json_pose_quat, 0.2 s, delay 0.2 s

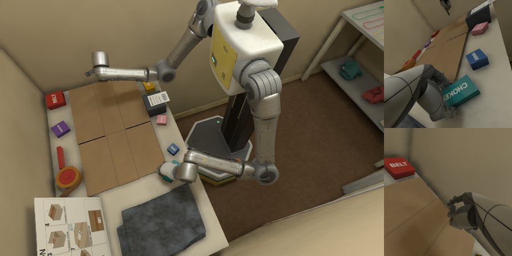R 671 -341 898, -5 13 -99, 29 -95 -14, 0, tips 27 85 102, 31 119 131, 6 43 71, -11 41 63. L 471 284 800, 0 0 -100, -69 73 0, 46, tips 13 -19 134, 25 -80 135, 6 -81 135, -11 -82 131. Base. Camera 510 638 1886, -19 -45 -87, -94 34 2
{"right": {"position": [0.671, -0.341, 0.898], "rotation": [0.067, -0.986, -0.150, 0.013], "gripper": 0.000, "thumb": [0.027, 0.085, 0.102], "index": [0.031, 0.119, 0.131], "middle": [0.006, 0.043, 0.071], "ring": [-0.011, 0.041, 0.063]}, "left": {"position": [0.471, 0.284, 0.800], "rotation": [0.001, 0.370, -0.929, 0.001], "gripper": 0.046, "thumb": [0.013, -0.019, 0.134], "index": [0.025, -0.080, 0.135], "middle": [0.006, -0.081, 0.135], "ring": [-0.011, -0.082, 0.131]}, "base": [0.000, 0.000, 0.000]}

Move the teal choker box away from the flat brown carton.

{"right": {"position": [0.671, -0.341, 0.897], "thumb": [0.027, 0.085, 0.103], "index": [0.031, 0.118, 0.131], "middle": [0.006, 0.043, 0.069]}, "left": {"position": [0.471, 0.284, 0.802], "gripper": 0.030, "thumb": [0.014, -0.036, 0.131], "index": [0.024, -0.070, 0.134], "middle": [0.006, -0.074, 0.134], "ring": [-0.011, -0.079, 0.131]}}
